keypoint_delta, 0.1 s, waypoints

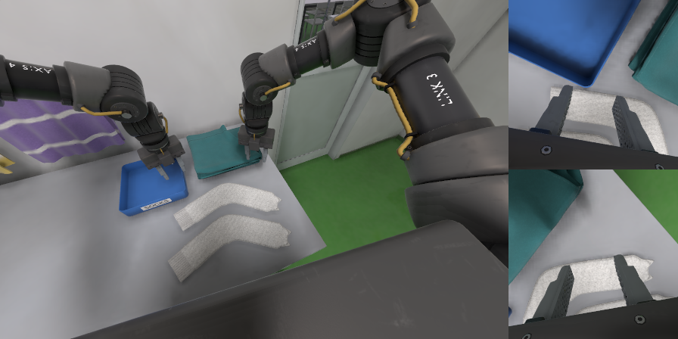R 9 462 412, 1 100 -1, 98 -1 -20, 49. L -270 461 345, 0 100 -1, 80 1 60, 49. Base. Head -15 52. Camera 1398, 0 79 61, 100 0 0

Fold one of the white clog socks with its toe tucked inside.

R503496493498499503498501501 L502497491499499503499500503 B415500502 E501500
